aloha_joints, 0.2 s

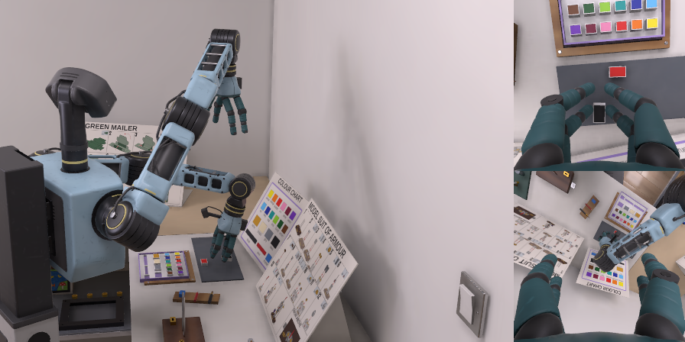R joints 142 -7 -125 33 -30 115 127, 473 -34 464, 0 0 -100, 0 100 0, 112, tips 19 -66 131, 19 66 131, -19 66 131, -19 -66 131. L joints 83 0 -91 51 90 -101 -71, 500 22 53, -24 17 -96, 55 83 1, 11, tips 19 14 131, 19 -13 130, -19 -17 131, -19 17 132. Torso joints 644. Base. Camera -627 -1516 931, 60 73 -31, 78 -63 2
[1.441, -0.008, -1.586, 0.892, 1.565, -1.762, -1.246, 0.10, 0.019, 0.014, 0.131, 0.019, -0.013, 0.130, -0.019, -0.017, 0.131, -0.019, 0.017, 0.132, 2.478, -0.120, -2.175, 0.571, -0.527, 2.012, 2.213, 1.00, 0.019, -0.066, 0.131, 0.019, 0.066, 0.131, -0.019, 0.066, 0.131, -0.019, -0.066, 0.131, 0.644, 0.000, 0.000, 0.000]

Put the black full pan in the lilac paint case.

[1.495, 0.161, -1.644, 1.344, 1.545, -1.813, -1.389, 0.12, 0.019, 0.015, 0.131, 0.019, -0.015, 0.131, -0.019, -0.015, 0.131, -0.019, 0.015, 0.131, 2.477, -0.122, -2.175, 0.567, -0.527, 2.014, 2.212, 1.00, 0.019, -0.066, 0.131, 0.019, 0.066, 0.131, -0.019, 0.066, 0.131, -0.019, -0.066, 0.131, 0.643, 0.000, 0.000, 0.000]
